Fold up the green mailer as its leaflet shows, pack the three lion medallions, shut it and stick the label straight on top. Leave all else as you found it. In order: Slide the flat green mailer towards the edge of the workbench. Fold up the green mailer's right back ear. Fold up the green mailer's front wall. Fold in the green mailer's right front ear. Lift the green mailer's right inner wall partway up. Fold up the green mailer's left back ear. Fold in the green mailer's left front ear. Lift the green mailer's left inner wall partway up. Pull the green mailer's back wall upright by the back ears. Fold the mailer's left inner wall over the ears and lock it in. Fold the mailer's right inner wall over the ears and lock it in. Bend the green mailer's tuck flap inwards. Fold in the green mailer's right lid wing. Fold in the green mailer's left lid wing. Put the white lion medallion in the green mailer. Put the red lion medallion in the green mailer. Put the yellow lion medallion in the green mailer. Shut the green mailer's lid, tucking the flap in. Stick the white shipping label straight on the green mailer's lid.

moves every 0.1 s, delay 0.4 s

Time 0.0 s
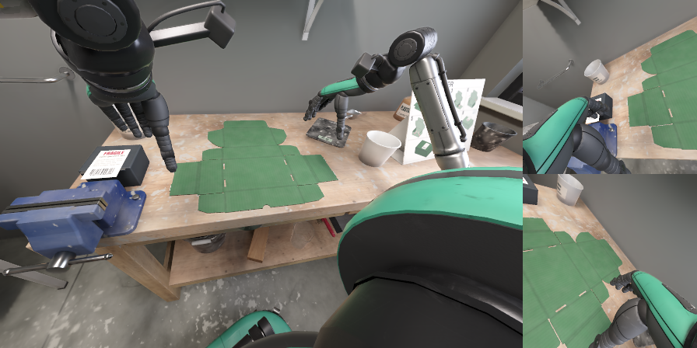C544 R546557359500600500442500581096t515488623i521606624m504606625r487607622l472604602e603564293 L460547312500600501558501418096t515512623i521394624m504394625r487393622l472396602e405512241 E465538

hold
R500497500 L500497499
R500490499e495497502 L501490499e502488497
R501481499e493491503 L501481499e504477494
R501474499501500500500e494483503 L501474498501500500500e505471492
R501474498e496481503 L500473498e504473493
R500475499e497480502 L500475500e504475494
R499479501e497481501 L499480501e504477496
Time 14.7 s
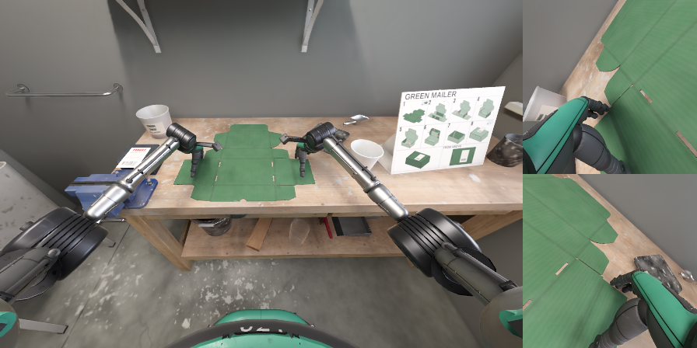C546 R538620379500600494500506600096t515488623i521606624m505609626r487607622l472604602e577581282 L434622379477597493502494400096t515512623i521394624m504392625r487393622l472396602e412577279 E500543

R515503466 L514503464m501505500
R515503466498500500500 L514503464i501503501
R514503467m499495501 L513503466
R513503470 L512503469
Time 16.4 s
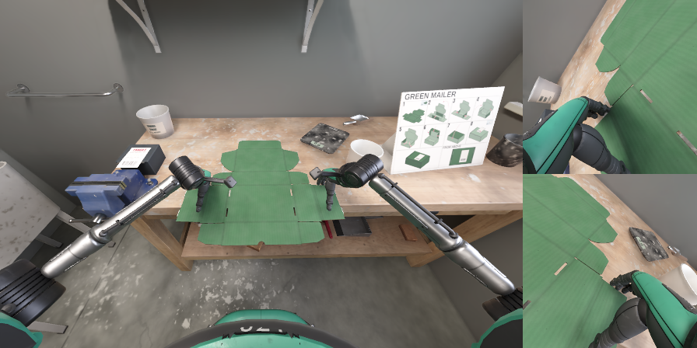C546 R554620343500600493500507600096t515490624i521602625m504604625r488603622l472602604e603584253 L449621342477597493502493400096t515512623i521398625m505395626r487393622l472396602e401584261 E500543

R500493516499488501500t500502498i500488500r500488500l500485502 L529498492507508494500
R500493516499487501500t500508499i500495500r500495500l500488500 L529499491507508493500
R500493516499487501500t500510500i500496500r500496500l500497499 L529498491507508493500
R499493516499487501500t500511500l500498500 L529498491507508494500
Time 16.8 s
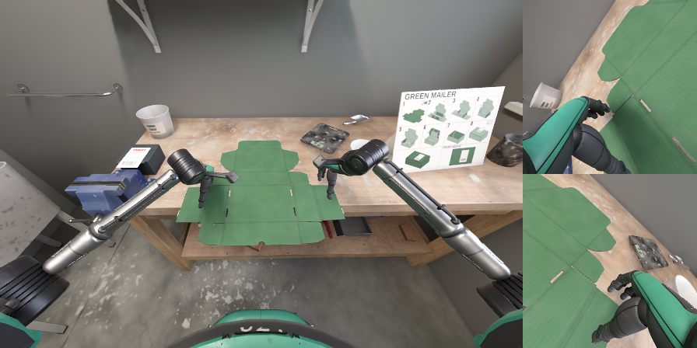C546 R553614346500600491493509599077t515504627i521588625m504605625r488589622l472595607e603582258 L453616342479598495499495400096t515512623i522397625m505395626r487393622l472396602e401584261 E500543

R499493516498488502500t500502500i500497500m500498501r500507500l500508500 L529498492507508494500e502504495
R500493517499488502500t501512499i500492499m500493501r500507500l500506500 L528499492507507494500e502504495
R500493517499487501500t500502500i501500500m500495500r500498500l500497500 L523503494506506495500
R499494516499488501500t500503500i500502500m500491499r500495500l500495500 L516508496504505496500
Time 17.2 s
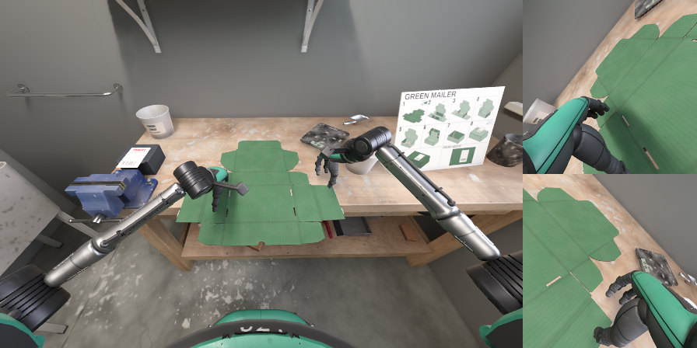C546 R553611354501599489471511595065t515510624i521576625m504605625r488577622l473578609e601580264 L467615339490599509486507401096t515512623i521394624m504394625r487393622l472396602e402587258 E500543

R498495516498489502500t499499500m500489499r500495500l500496500 L508513498
R498497516496490502500m500488500r500498500l500498500 L502514500501500499500
R497500514494493503500m500488500 L500512501
R495503513491497504500m500488500r500499500 L500509501
